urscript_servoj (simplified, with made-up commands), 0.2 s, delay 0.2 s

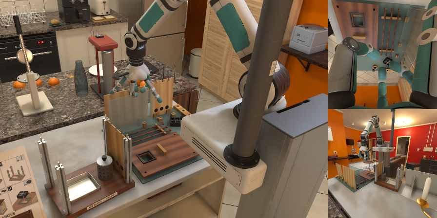R joints -17 33 105 -6 41 72, 574 143 302, 5 -6 -100, 65 -76 8, 28, tips 0 -22 132, 106 -34 136, 13 18 133, -13 18 133, -113 -37 129. Torso joints 985. Base. Camera -428 679 935, 70 -47 -53, -54 -84 5
servoj([-0.3032, 0.5747, 1.8301, -0.1085, 0.7129, 1.2505])
rq_move(210)
set_thumb([0.000, -0.022, 0.132])
set_index([0.106, -0.034, 0.136])
set_middle([0.013, 0.018, 0.133])
set_ring([-0.013, 0.018, 0.133])
set_little([-0.113, -0.037, 0.129])
set_torso([0.985])
set_base([0.000, 0.000, 0.0000])

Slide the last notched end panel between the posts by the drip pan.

servoj([-0.1355, 0.6633, 1.7028, -0.0841, 0.7120, 0.8011])
rq_move(209)
set_index([0.110, -0.035, 0.131])
set_base([0.000, 0.000, -0.0001])
